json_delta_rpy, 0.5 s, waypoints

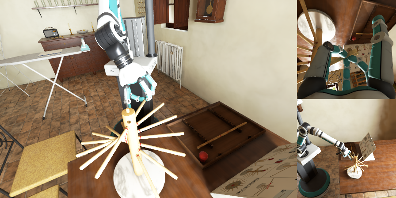R 576 313 288, 5 43 -90, 8 90 43, 5, tips 0 -10 132, 94 -30 144, 6 9 132, -6 9 132, -89 -29 145. Base. Camera 1008 452 589, -80 -24 -55, -24 97 -7

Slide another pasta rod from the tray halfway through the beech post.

{"arm": {"position": {"x": -0.1, "y": 0.0, "z": -0.1}, "rotation": {"roll": 0.0, "pitch": -0.1, "yaw": 0.0}, "grip": 0.05, "thumb": {"thumb_x": 0.0, "thumb_y": -1.1, "thumb_z": 0.0}, "index": {"index_x": 0.5, "index_y": -0.1, "index_z": -0.3}, "middle": {"middle_x": 0.6, "middle_y": 1.1, "middle_z": 0.1}, "ring": {"ring_x": -0.2, "ring_y": 1.1, "ring_z": 0.2}, "little": {"little_x": -0.3, "little_y": -0.1, "little_z": -0.5}}}
